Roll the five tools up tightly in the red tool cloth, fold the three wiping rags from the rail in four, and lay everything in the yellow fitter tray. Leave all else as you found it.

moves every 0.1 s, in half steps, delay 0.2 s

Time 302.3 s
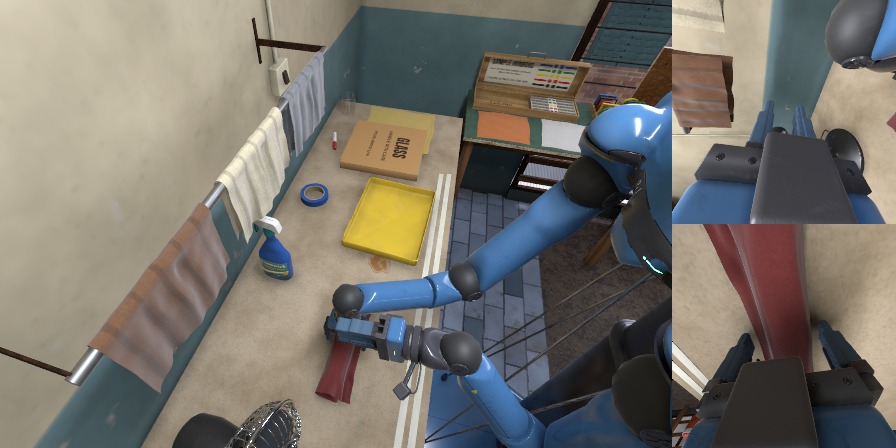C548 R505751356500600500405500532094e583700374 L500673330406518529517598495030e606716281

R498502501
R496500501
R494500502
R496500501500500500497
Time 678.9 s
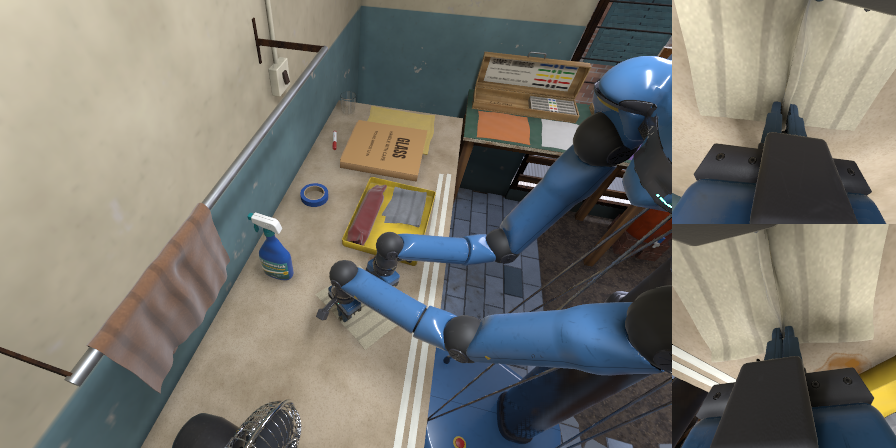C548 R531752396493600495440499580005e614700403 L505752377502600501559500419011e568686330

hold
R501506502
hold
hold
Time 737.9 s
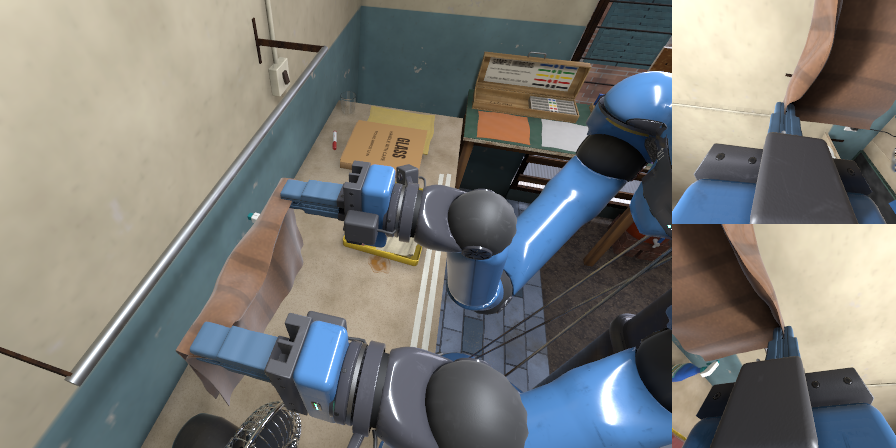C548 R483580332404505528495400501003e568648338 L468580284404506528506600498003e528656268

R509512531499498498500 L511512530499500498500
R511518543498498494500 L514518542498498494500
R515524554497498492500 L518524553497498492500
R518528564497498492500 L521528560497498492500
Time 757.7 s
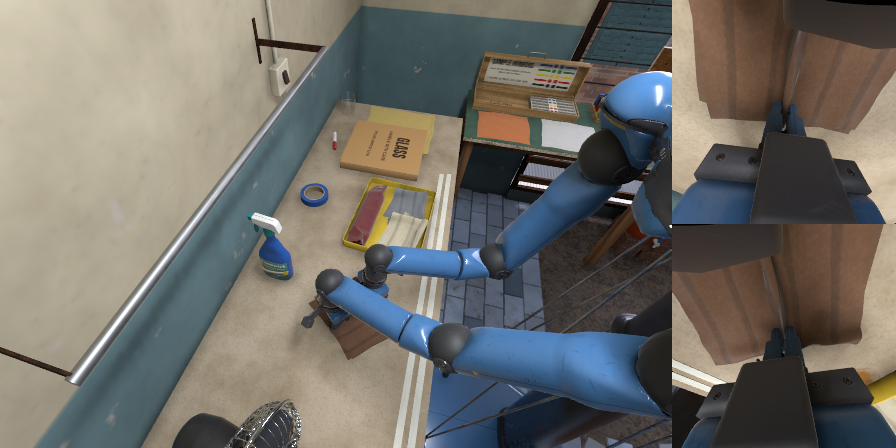C548 R523752387494600497448499586008e606698389 L497752371503600502553500415011e557679322

R503508501 L499508498
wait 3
R502510499
hold
hold
L499506498
hold
R503508501 L499508498
hold
hold
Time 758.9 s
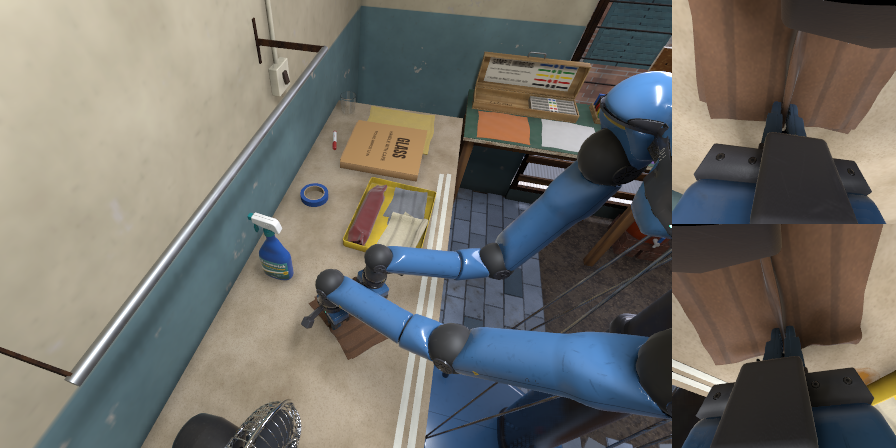C548 R523752387494600497448499586008e606698389 L497752371503600502553500415011e557679322

R502510499
hold
hold
hold
R503508501
hold
L499506498
hold
R502510499
L499508498
R503508501
hold
hold
hold
hold
hold
R502510499
L499506498
hold
R503508501 L499508498
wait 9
L498502501
hold
hold
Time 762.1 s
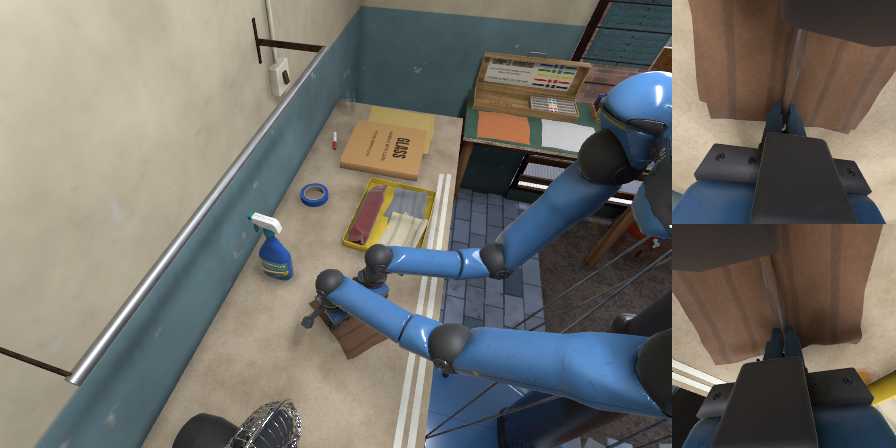C548 R523752387494600497448499586007e606698389 L497752371504600502553500415011e557679322

hold
L498500501
hold
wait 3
L500502500500500500510
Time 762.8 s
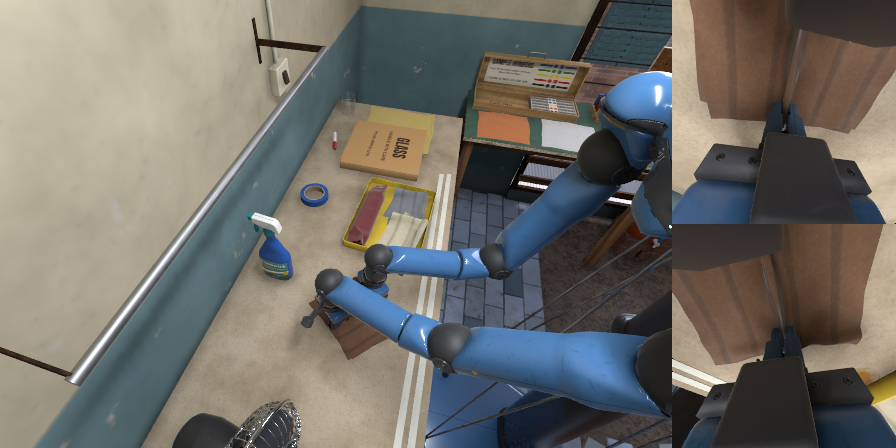C548 R523752387494600497448500586008e606698389 L497752371504600502553500415011e557679322

L500502500500500500508
hold
hold
hold
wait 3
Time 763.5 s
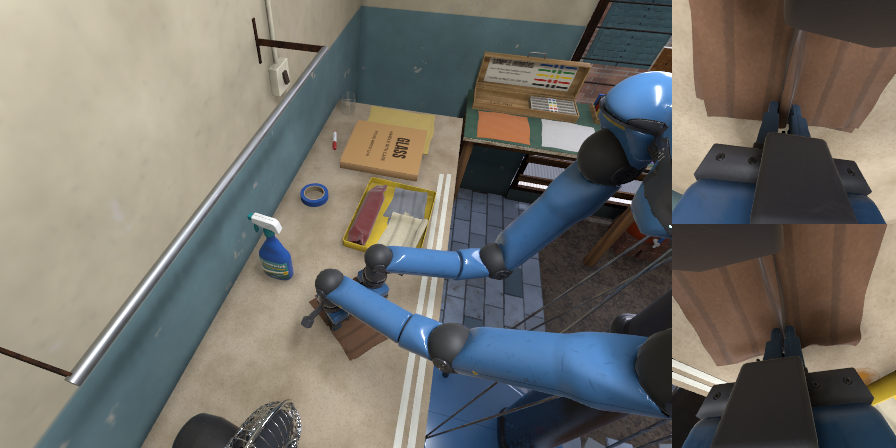C548 R523752387494600497448500586008e606698389 L497752371504600502553500415019e557679322

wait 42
L498500501500500500508
hold
hold
hold
hold
hold
hold
hold
hold
L500502500
hold
hold
hold
hold
hold
hold
hold
hold
hold
hold
hold
hold
hold
hold
hold
hold
hold
hold
hold
hold
hold
hold
hold
hold
hold
hold
hold
hold
hold
hold
hold
hold
hold
hold
hold
hold
hold
hold
hold
hold
L500500500500500500507
hold
L498502501
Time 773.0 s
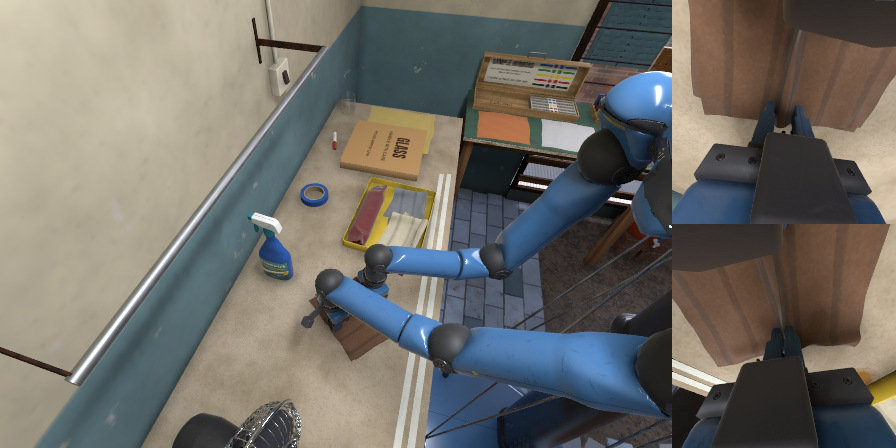C548 R523752387494600497448500586008e606698389 L497752371504600502553500415027e557679322

hold
hold
hold
hold
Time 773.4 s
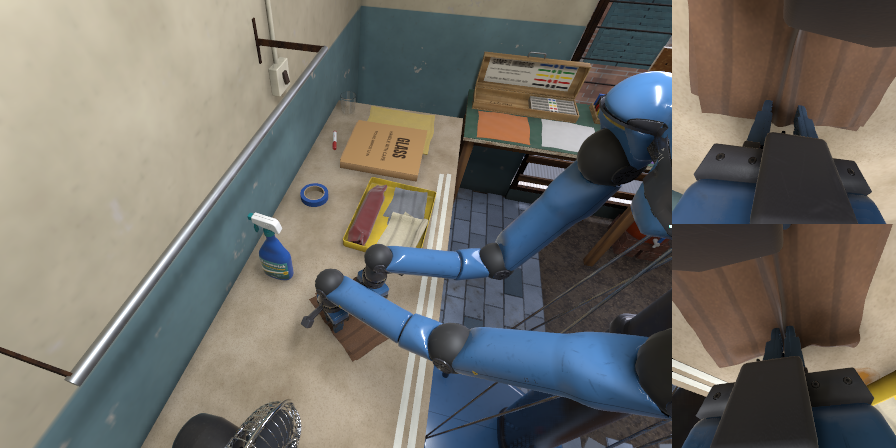C548 R523752387494600497448500586008e606698389 L497752371504600502553500415034e557679322

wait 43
L500500500500500500507
hold
hold
hold
hold
hold
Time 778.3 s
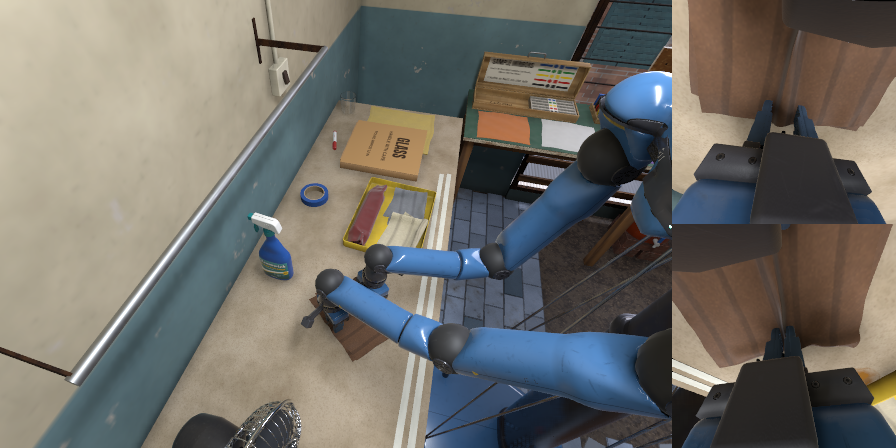C548 R523752387494600497448500586008e606698389 L497752371504600502553500415040e557679322

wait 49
L498502501
L497502503
hold
hold
hold
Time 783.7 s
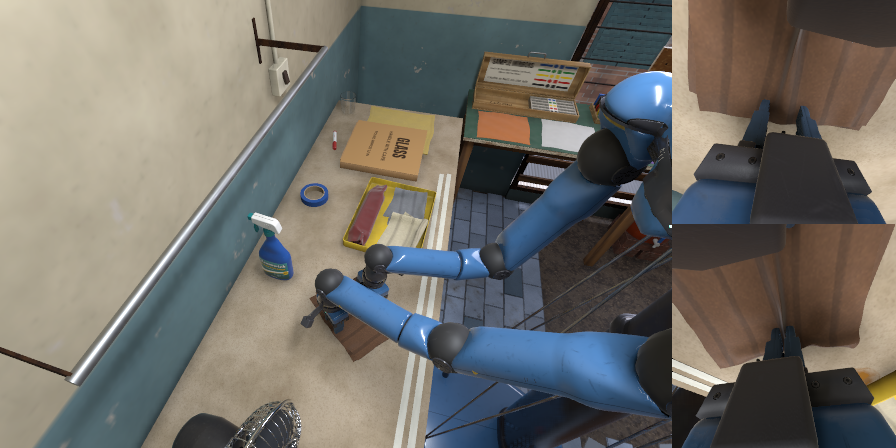C548 R523752387494600497448500586008e606698389 L496752371504600502553500415040e557679323

L499498498
L501496496500500500503
L501498496
L501500496500500500504
L502500495
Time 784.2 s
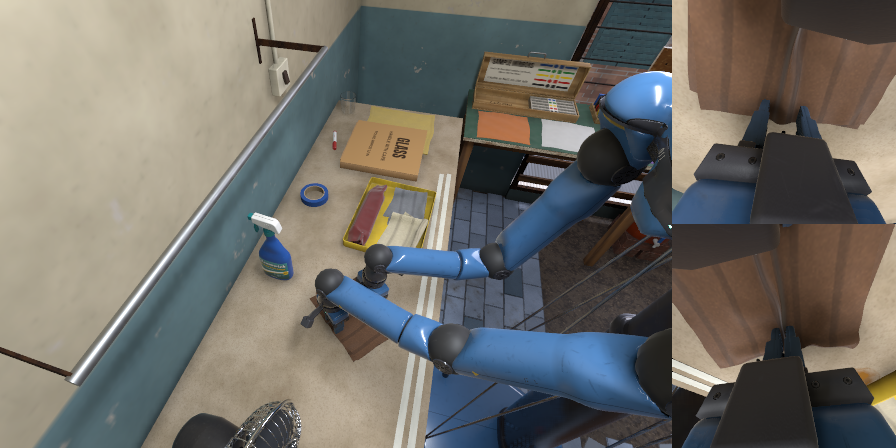C548 R523752387494600497448500586007e606698389 L497752370504600502553500415042e557680322

hold
L500504500
L500506500
hold
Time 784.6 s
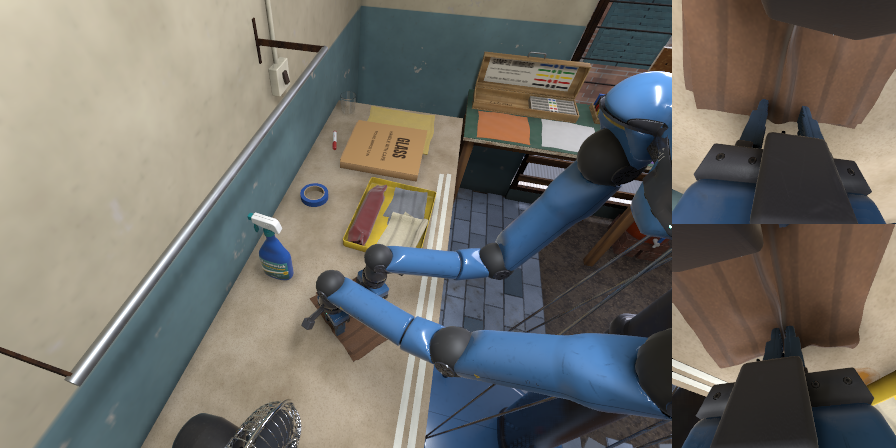C548 R523752387494600497448500586007e606698389 L497752370504600502553500415045e558681321

hold
L500504500
hold
L500504500
L500506500
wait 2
L500506500500500500494
hold
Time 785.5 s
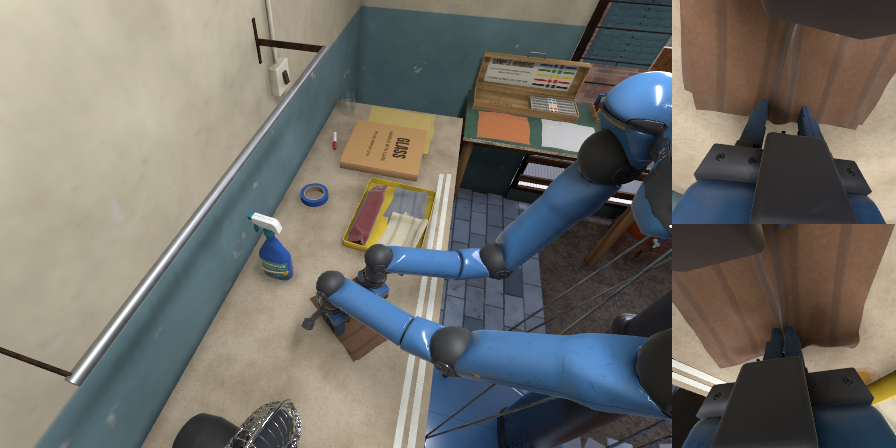C548 R523752387494600497448500586007e606698389 L497752370503600502553500415045e558680321

hold
hold
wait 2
L500508500501500497495
L500506500
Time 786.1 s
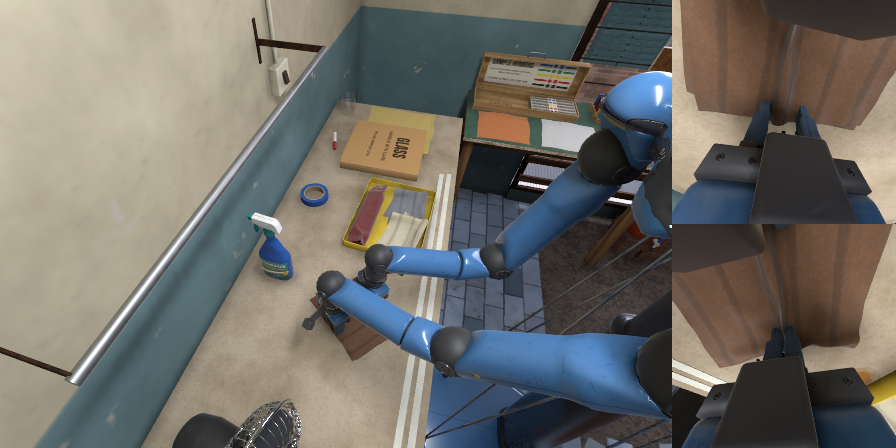C548 R523752387494600497448500586007e606698389 L497752370503600502553500415039e558681321

L500506500500500500495
R500508500
L500506500500500500495
hold
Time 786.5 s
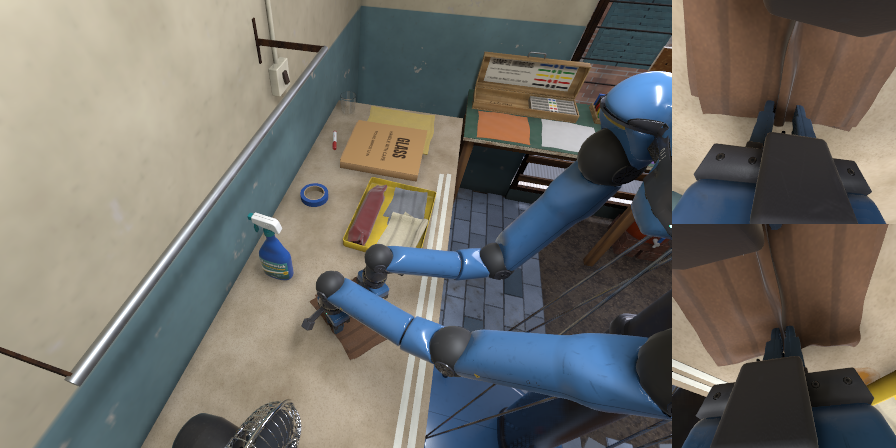C548 R523752387494600497448500586007e606698389 L497752370503600502553500415029e558681321

L500508500499500498495
hold
L500506500500500500495
hold
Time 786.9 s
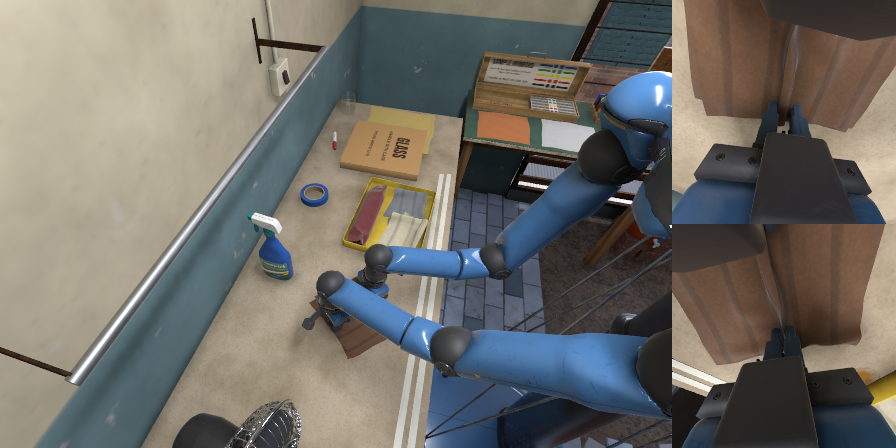C548 R523752387494600497448500586007e606698389 L497752370503600502553500415020e558680321

L500506500501500497495
hold
L500508500500500500495
hold
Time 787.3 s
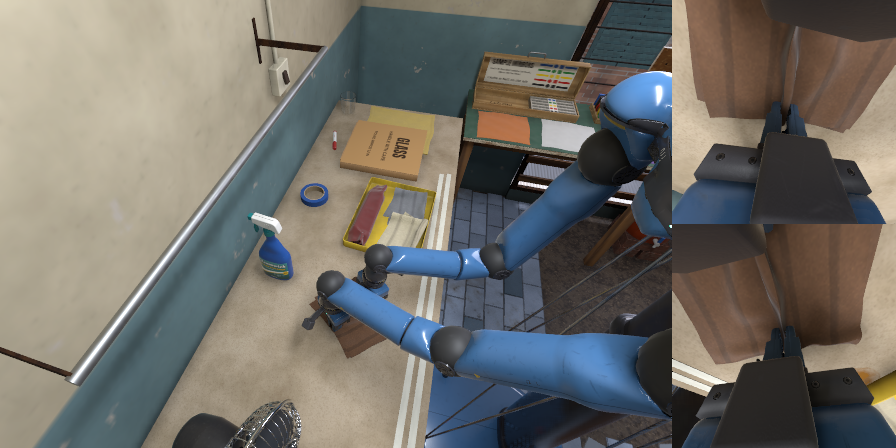C548 R523752387494600497448500586007e606698389 L497752370504600503553500415012e558680321

L501506497500500500495
L499506498499500498495
L499506498499500498495
hold
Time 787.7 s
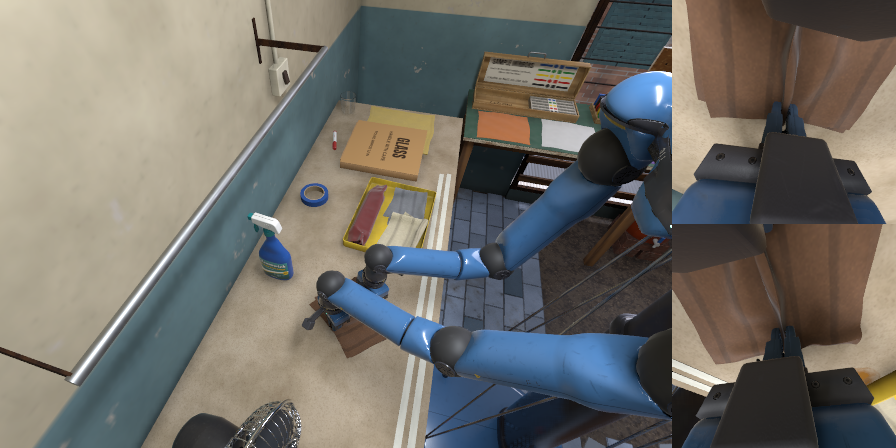C548 R523752387494600497448500586007e606698389 L497752370503600503553501415010e558680321

hold
hold
L498500501
hold
L498502501
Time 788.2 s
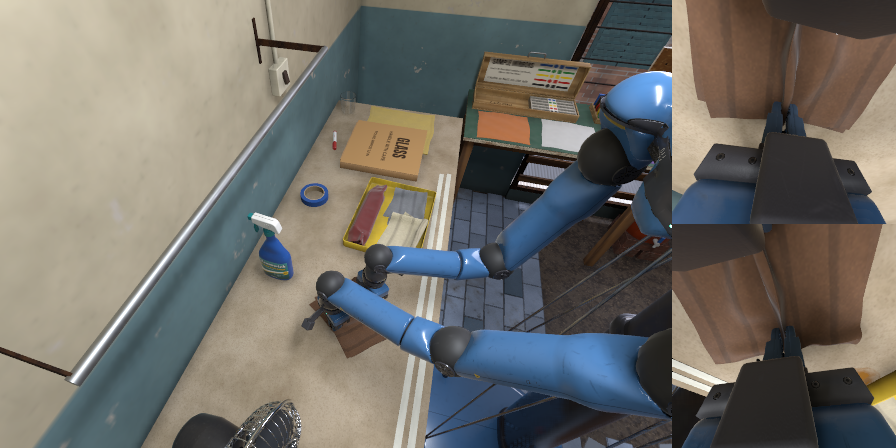C548 R523752387494600497448500586007e606698389 L497752370504600503553500415010e558680321

hold
hold
L500502500500500500510
L500502500500500500507
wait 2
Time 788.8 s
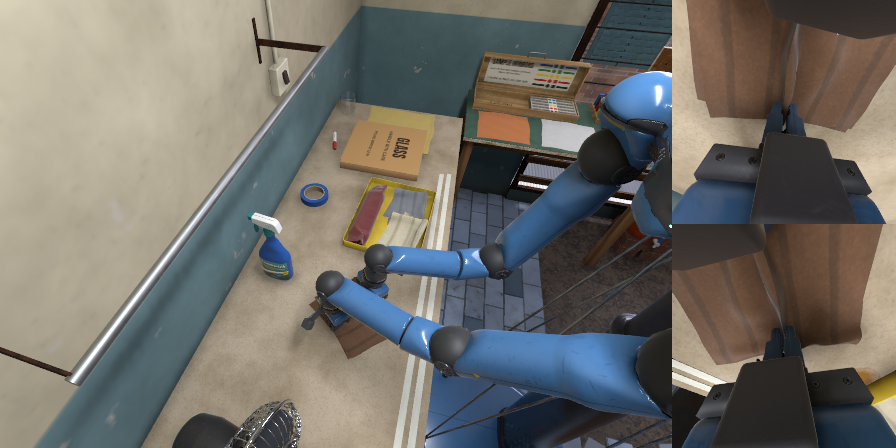C548 R523752387494600497448500586007e606698389 L497752370504600503553500415012e558680321

L498502501
hold
hold
hold
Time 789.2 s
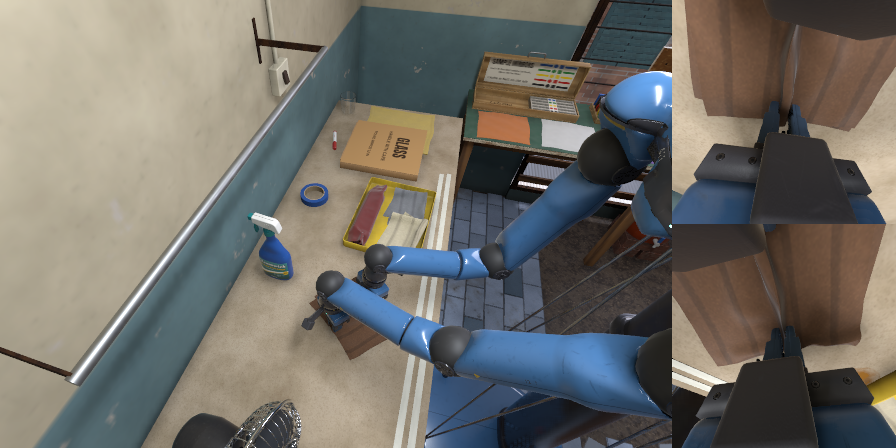C548 R523752387494600497448500586007e606698389 L497752370504600502553500415017e558680321

L498502501500500500505
L500506500
L501508497
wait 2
L500508500
L500508500499500498506
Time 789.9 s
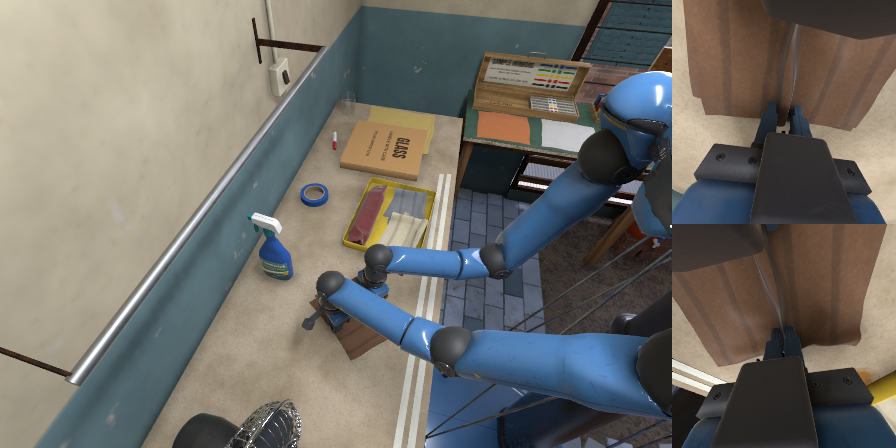C548 R523752387494600497448500586007e606698389 L497752370503600503553501415022e558681321

hold
L501508497500500500507
hold
L502508499499500498506
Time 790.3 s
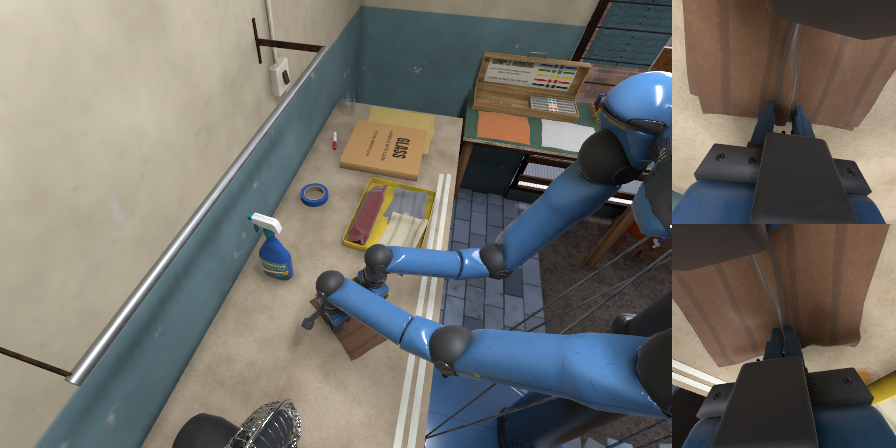C548 R523752387494600497448500586007e606698389 L497752370503600502553500415034e558680321

hold
L500508500502500499504
hold
L501508497499500498500
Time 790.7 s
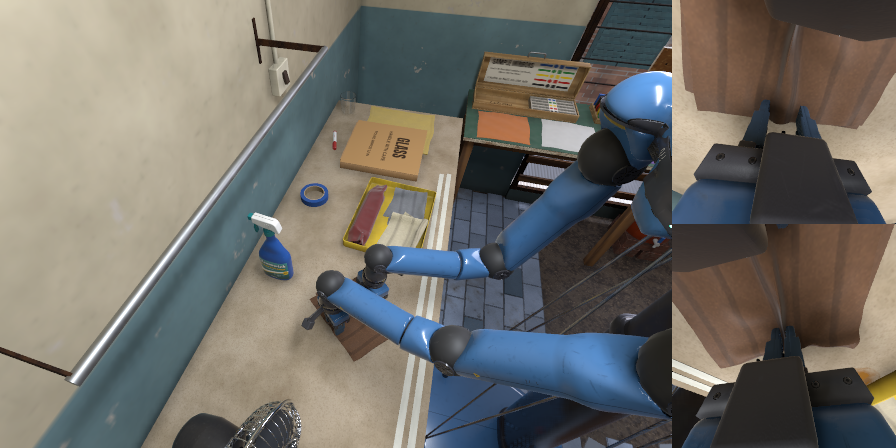C548 R523752387494600497448500586007e606698389 L497752370503600503553501415044e558680321

hold
hold
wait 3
L501502497
L500494500500500500503
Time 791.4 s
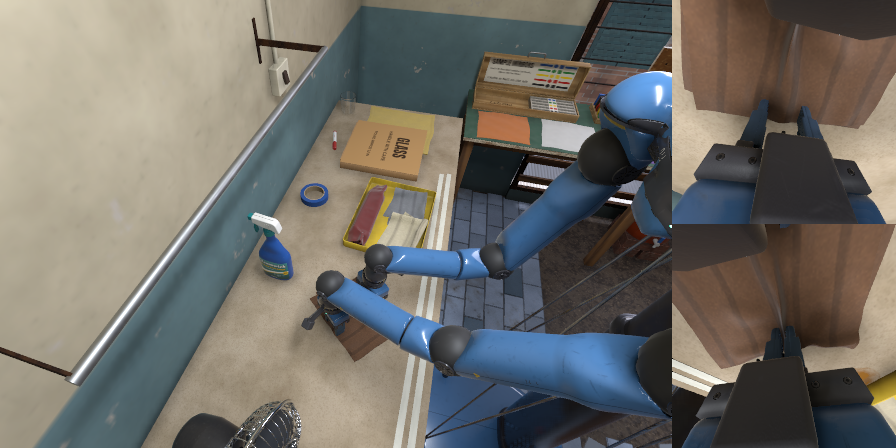C548 R523752387494600497448500586007e606698389 L497752370503600502553500415044e558680321

L498494505
L496498508500500500504
L495500510
L495500510
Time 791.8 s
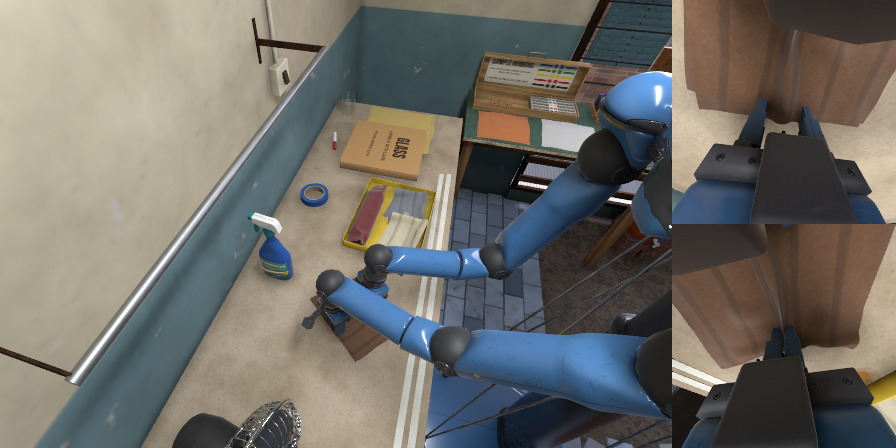C548 R523752387494600497448500586007e606698389 L497752370503600502553500415048e558680322

L498502507
hold
L498504501
hold
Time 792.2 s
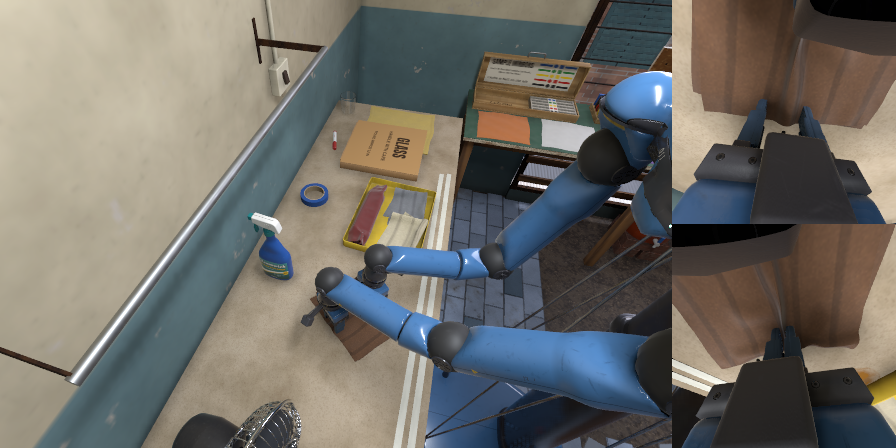C548 R523752387494600497448500586007e606698389 L497752372504600502553500415048e557679323

hold
hold
L500502500
L500506500
hold
